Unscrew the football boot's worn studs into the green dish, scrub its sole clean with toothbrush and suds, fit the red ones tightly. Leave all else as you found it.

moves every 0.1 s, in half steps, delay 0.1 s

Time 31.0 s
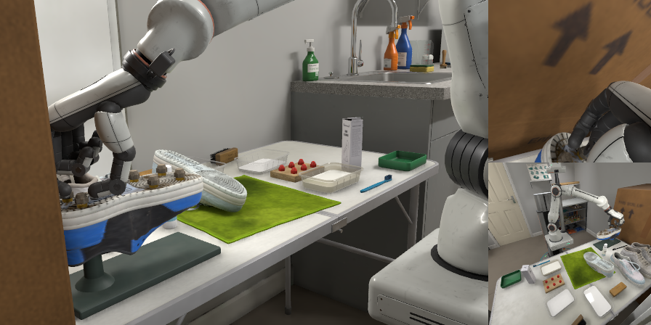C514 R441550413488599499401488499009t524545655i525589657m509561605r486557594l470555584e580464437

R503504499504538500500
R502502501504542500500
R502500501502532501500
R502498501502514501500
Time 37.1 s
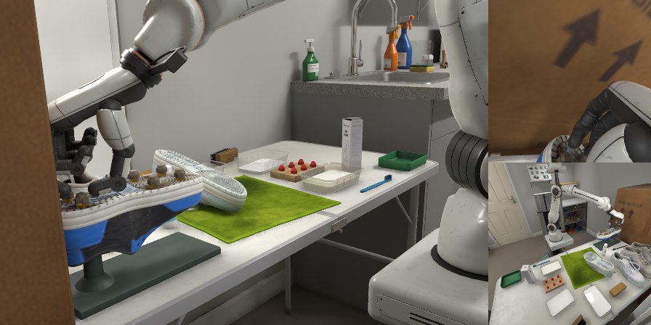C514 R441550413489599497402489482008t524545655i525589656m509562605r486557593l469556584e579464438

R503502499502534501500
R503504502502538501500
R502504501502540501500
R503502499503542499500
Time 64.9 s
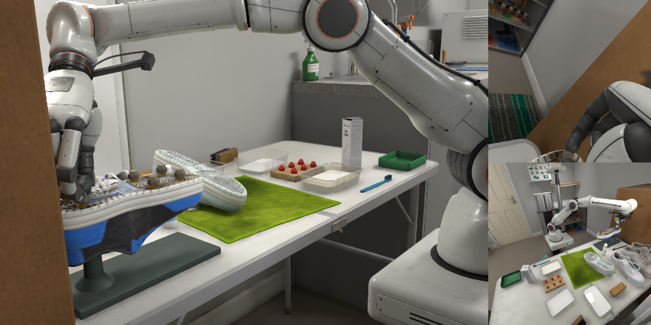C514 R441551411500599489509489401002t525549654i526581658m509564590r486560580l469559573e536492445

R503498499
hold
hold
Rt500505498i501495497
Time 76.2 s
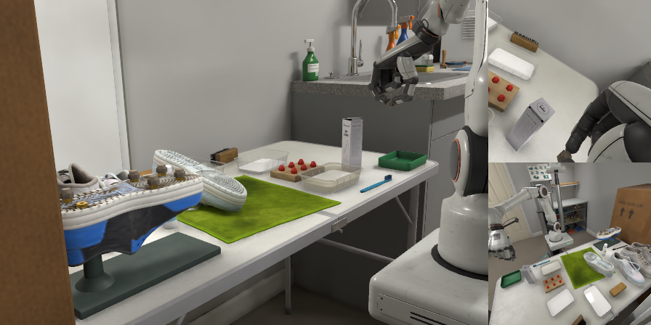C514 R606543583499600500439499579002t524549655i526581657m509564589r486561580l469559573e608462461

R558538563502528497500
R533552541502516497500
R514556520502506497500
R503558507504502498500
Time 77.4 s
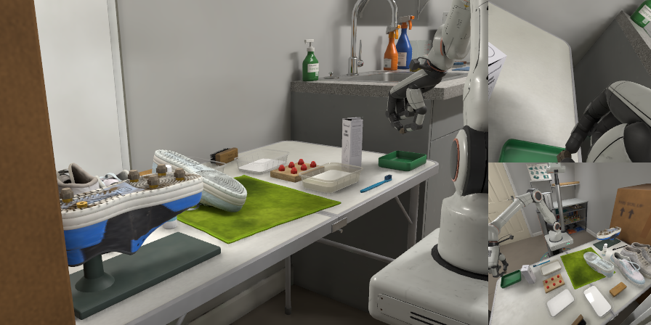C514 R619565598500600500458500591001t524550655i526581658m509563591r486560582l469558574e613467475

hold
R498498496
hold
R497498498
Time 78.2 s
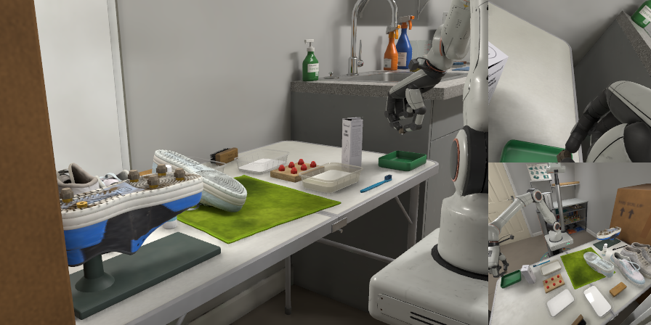C514 R619565598500600500458500591001t525550655i526581657m509563593r486560583l470558575e613467475

R512532526
R517554538
R515564537t500504498
R512562526i500496498m500500499r500500499
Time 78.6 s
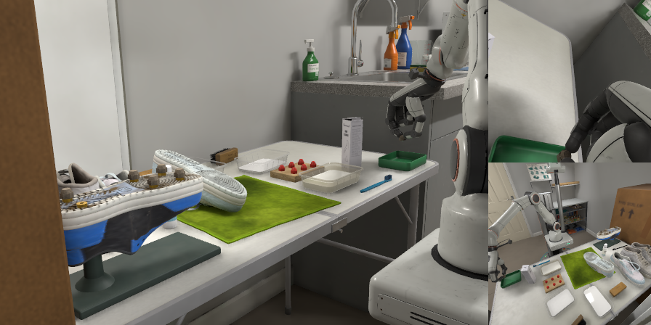C514 R622576605500600499458501591001t525550654i526581657m509563593r486560583l470558575e616472485

R505552510t501505498i501495498m500501498r499500498l500501499
R502534501t501506497m500501497r499501497l500501498
R499514497t501505498i501495498l500501498
Rt501503498i500497498l500500499
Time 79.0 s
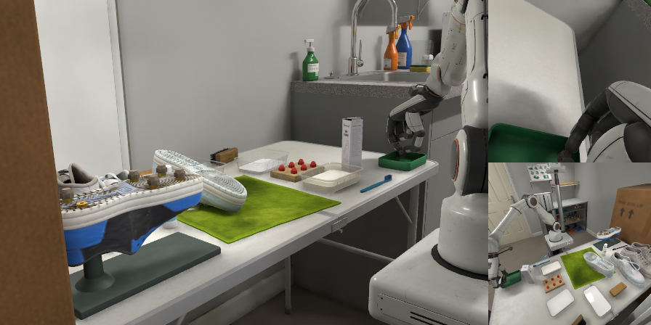C514 R623584606500600500458500591001t525550654i526581657m509564591r485561581l469559574e617475489

Rm500500501r500500501l501499501
Rm500499502r500499501
Rt500502499i500498499m500500501l500500501
Rt500501500i500500501m500500499r500500499l500501499
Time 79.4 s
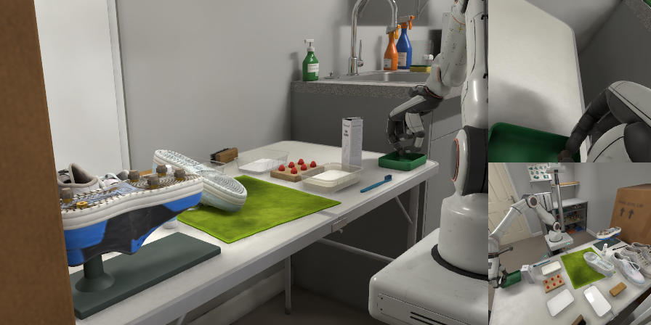C514 R623584606500600500458500591001t525549654i526581657m509563592r486560582l469558574e617475488

Rt500499500i500501500r500501499l500501499
Rt500498500i500502500
Rt500496500i500504499m500500501r500500501l500499501
Rt500496500i499506499m500499507r500497504l501497504
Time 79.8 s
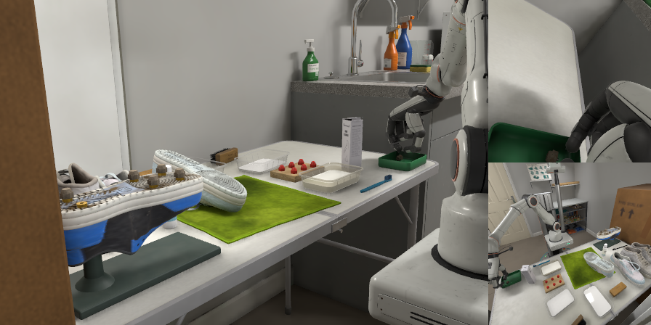C514 R623584606500600500458500591003t525548654i526583657m509563591r486561581l469559573e617475488

Ri499505500m500500508r500497505l501499504
Rm500500509r500499503l502497505
Rm500499507r500500503l502497504
Rm500499505r500500503l501498504
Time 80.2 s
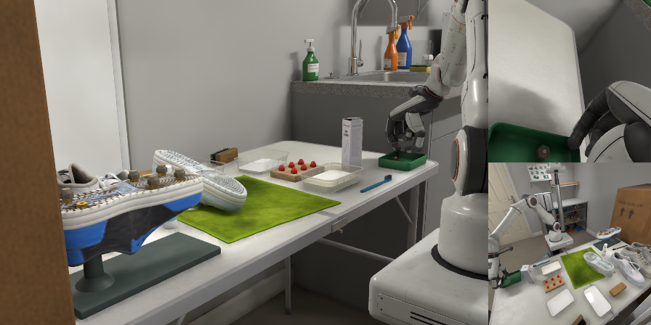C514 R623584606500600500458500591009t525545654i525588657m509562600r486558586l470556579e617475488

Rm500500503r500500503
Rm500501502r500500503l500500502
Rr500500503l500500502
Rr500500503l500501502
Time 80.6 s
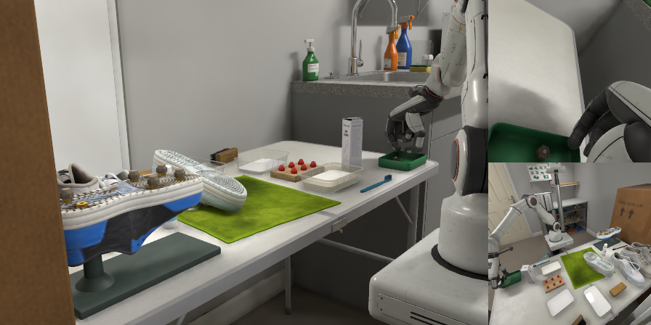C514 R623584606500600500458500591009t525545654i525589657m509562605r486558591l470554583e617475488

Rr500500503
hold
hold
R501468498
R501436498
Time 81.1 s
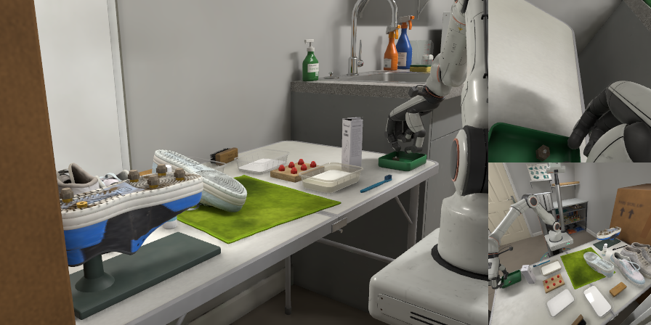C514 R623584606500600500458500591009t525545654i525589657m509562605r486557594l469555584e617474488

R498414499
R498412499
R500408500
R499406497
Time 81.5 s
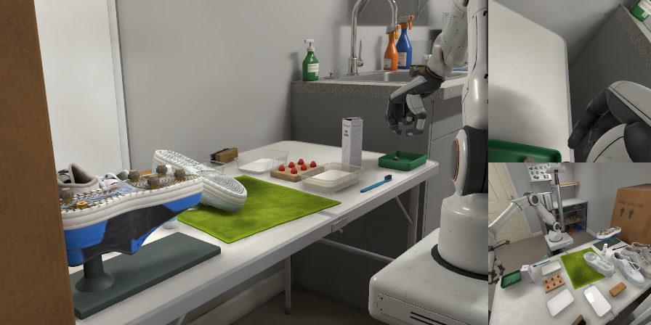C514 R623565606500600501458499591009t525545654i525589657m509562605r486557594l469555584e615471482

R498406496
R492406498
R473412498497498501500
R448418497496496500500
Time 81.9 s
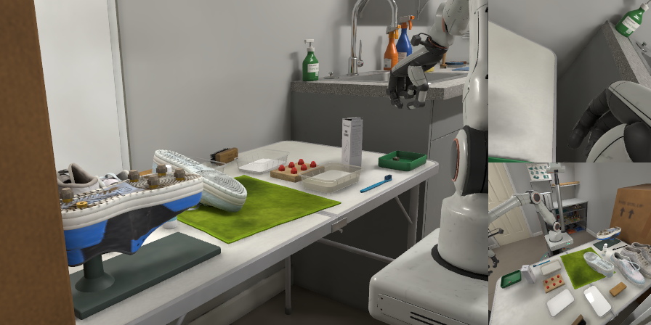C514 R622548606500600501459499591009t525545654i525589657m509562605r486557594l469555584e614469479

R414446495494494499500
R389476493492492498500
R375498490491492499500
R371506485493492500500
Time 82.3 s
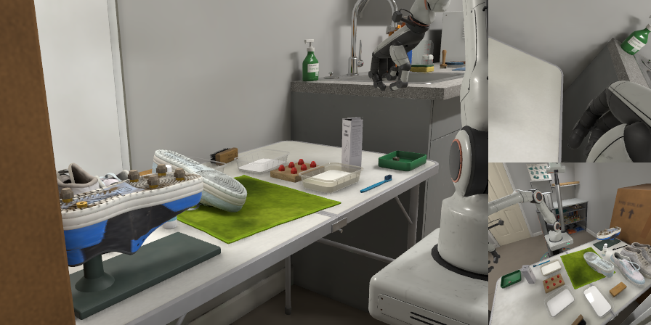C514 R605536605501600497455504589009t525545654i525589657m509562605r486557594l469555584e609468478

R373510481494492499500
R374508477494492499500
R374508473494492499500
R377508467497492498500
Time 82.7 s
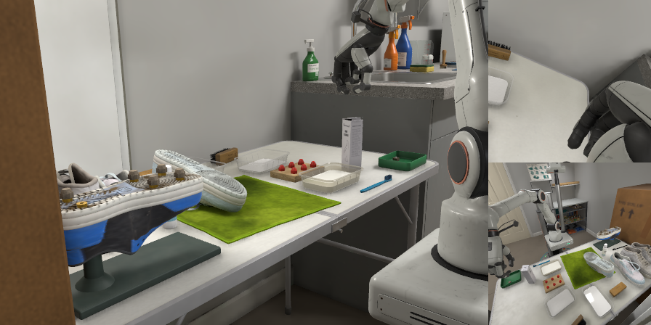C514 R578538602503600491450509586009t525545654i525589657m509562605r486557594l469555584e602468478

R380508462497492498500
R383506457497492498500
R384506453498492499500
R382506447498492499500
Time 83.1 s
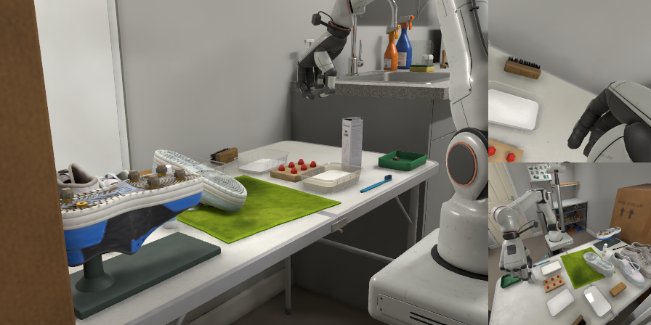C514 R551540594506599488445514583009t525545654i525589657m509562605r486557594l469555584e595468477

R385506442498492499500
R389506437498492499500
R392504435498492499500
R394502431498492499500
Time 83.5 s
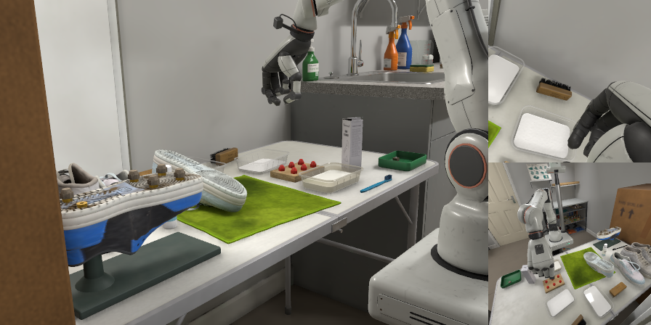C514 R526542582509599487441516579009t525545654i525589657m509562605r486557594l469555584e588468474

R399504427500494500500
R400504423501494498500
R403502417501492498500
R405502414500492500500
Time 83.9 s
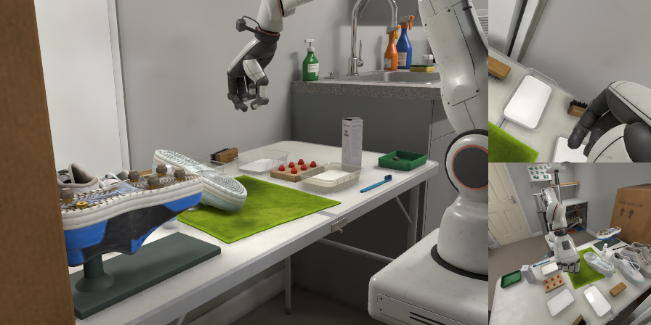C514 R503543567512599488437517576009t525545654i525589657m509562605r486557594l469555584e582468470

R413502412502492501500
R415502409502492501500
R417502402502492501500
R420502400502492501500
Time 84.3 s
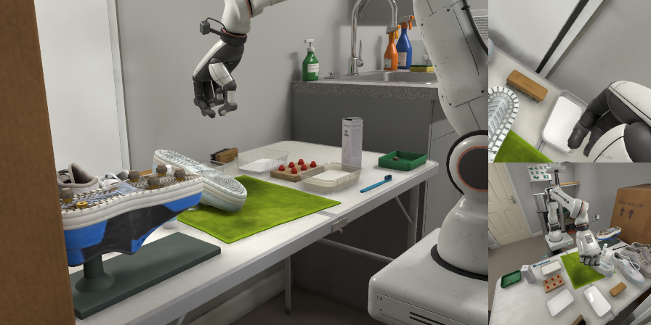C514 R480544545514599490432516572009t525545654i525589657m509562605r486557594l469555584e576468464

R428502400502492504500
R430500396502490504500
R434498392502490504500
R437500389502492504500
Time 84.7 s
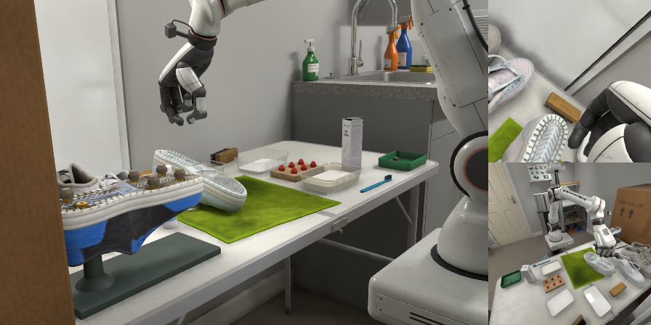C514 R465544526513599494428514568009t525545654i525589657m509562605r486557594l469555584e573468459

R445500390502492504500
R449500384502490504500
R453498385501490505500
R457496382501492505500
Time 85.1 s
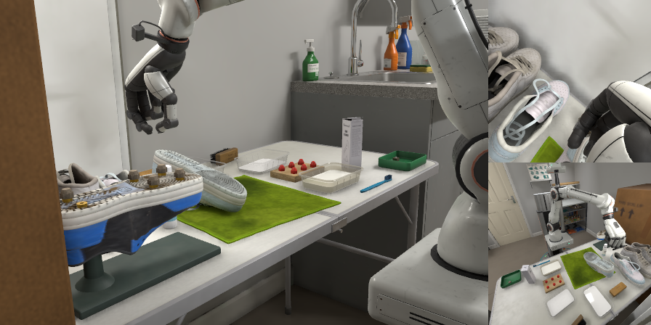C514 R451545502512599497424511564009t525545654i525589657m509562605r486557594l469555584e570468453

R463496379501492505500
R467496377501490505500
R472496377500490507500
R476494378500490507500
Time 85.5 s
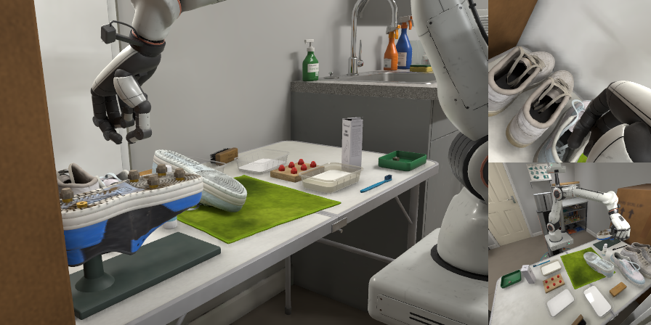C514 R442544475508600500419507558009t525545654i525589657m509562605r486557594l469555584e568468446

R482494379500490507500
R486494377500490507500
R491494373499488509500
R495494378499490509500
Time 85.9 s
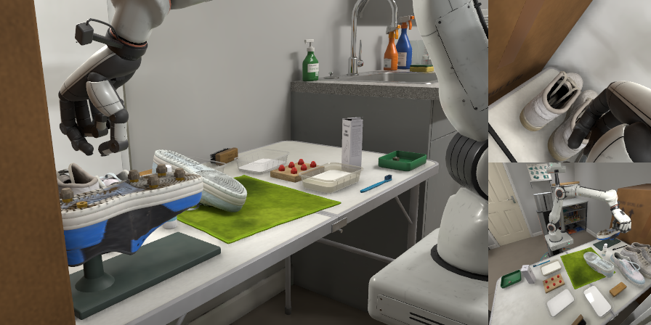C514 R436544448503600502415502552009t525545654i525589657m509562605r486557594l469555584e568468439

R498494389498490508500
R498496403499492506500
R499496443498494503500
hold
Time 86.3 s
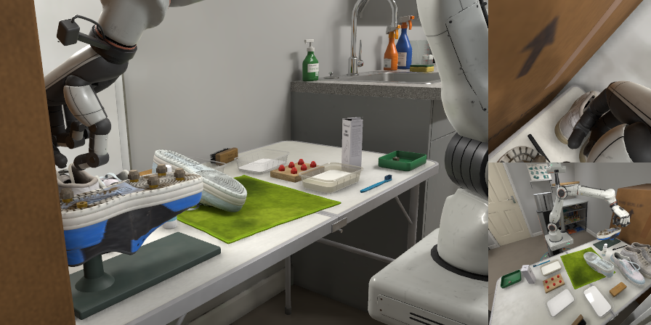C514 R435543422497600503411496546009t525545654i525589657m509562605r486557594l469555584e568468433

hold
hold
hold
R502498501
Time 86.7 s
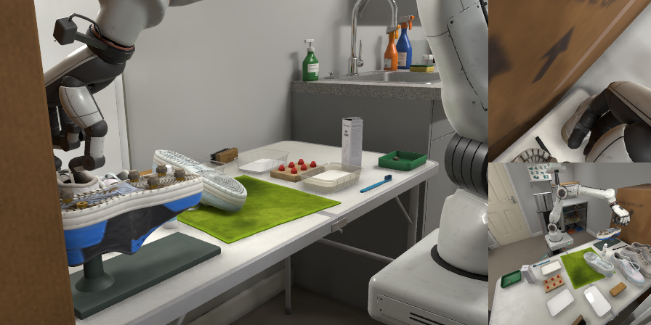C514 R434543421497600502411496545009t525545654i525589657m509562605r486557594l469555584e568468433

hold
R503498502
hold
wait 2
R500518496
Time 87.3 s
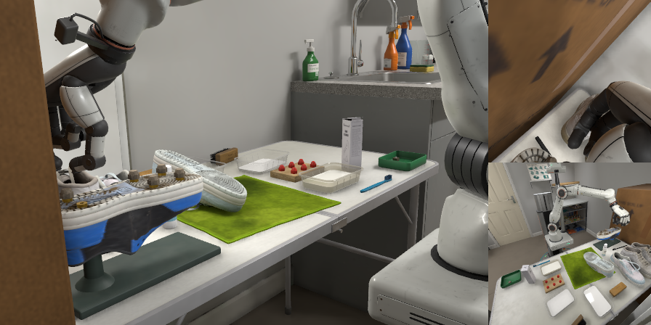C514 R435543421497600502411497545009t525545654i525589657m509562605r486557594l469555584e569468433

R498536492
R499542495
R501532498
R503518499
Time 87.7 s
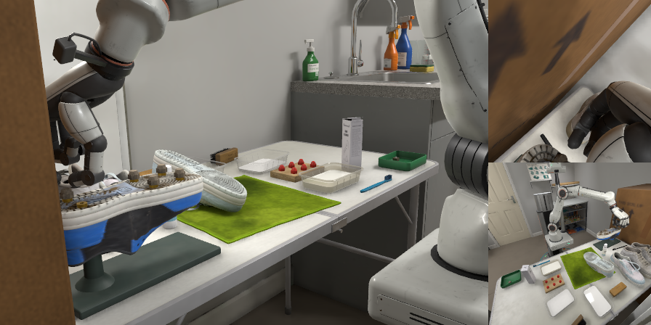C514 R434549420497600502411497545009t525545654i525589657m509562605r486557594l469555584e567469432

R502506501
R502498501
hold
Rt500502501i501497500
Rt500505501i501494500
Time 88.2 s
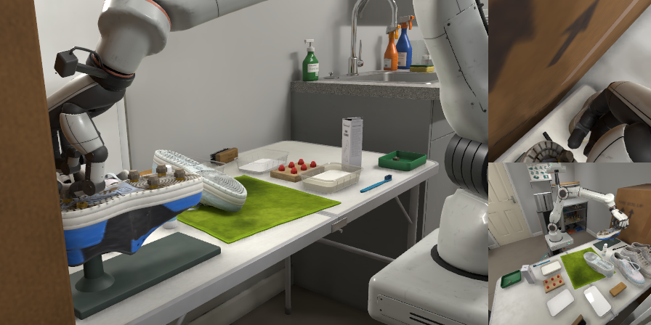C514 R434552420497600502411497545009t525545654i525589657m509562605r486557594l469555584e567469432

hold
Rt499504500i500494500
Rt499498499i500494499
Rt500502498i500496498
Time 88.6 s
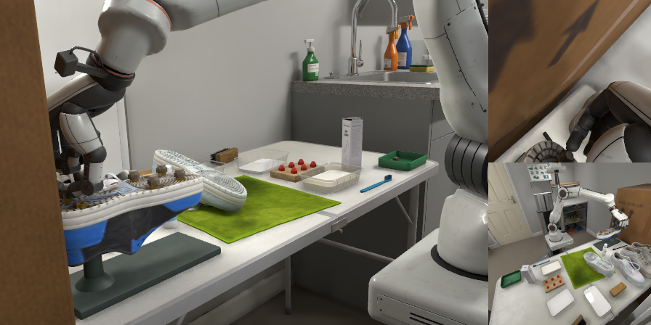C514 R434551420497600502411496545002t524549655i525582658m509562605r486557594l469555584e567469432

Ri501496497m500500498r500500498l501500499
Rt501504499i501495498r500500497l501501498
Ri501495498m500500497r500500497l501501497
Rt501505499m500500497r500500497
Rt501505498i501494497l500500498
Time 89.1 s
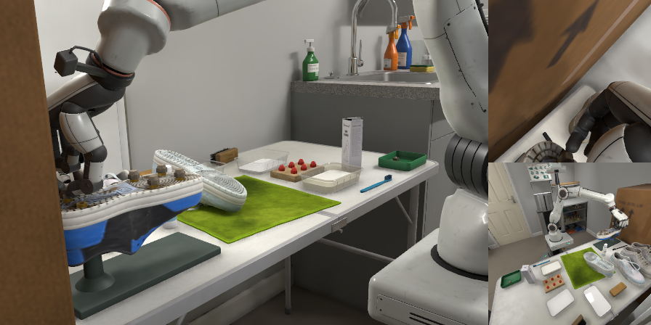C514 R434551420497600502411497545002t524549654i526581657m509562602r486558591l470556582e567469432

Rt501506498i501493497m500500498
R503500499500498500500t501506497i501493496r500501499
R502500501502486501500t501507497i502492496r500501499
R502500501500472500500
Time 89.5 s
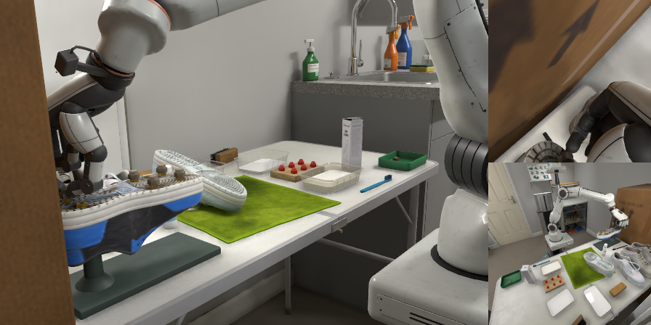C514 R434551420497600502410497543002t524549654i526581657m509562600r486558589l470556580e567469432

R502500501500462500500t500508497i501491496m500500499r500500499l500500499
R501500498499456502500t500508497i501490495m500500498
R501500498497456501500
R500500500497456501500t499510496r499500499l501501499
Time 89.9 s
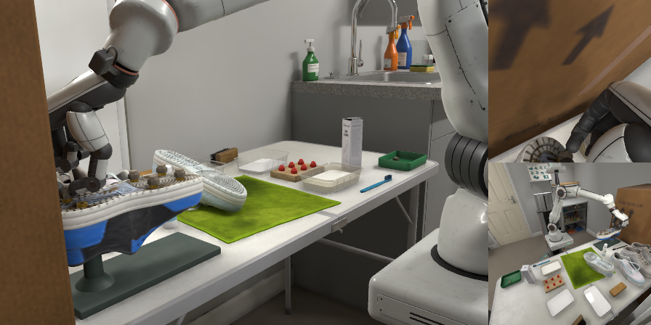C514 R434551420497600502401496515001t526549655i526581657m509562598r486558588l469556579e569467435

R500500500499458502500i502489494
R500500500499458502500t499512494i502489494m500500499r500501498
R501500498497458501500
R501500498498458499500t499513494i502488494l500500499
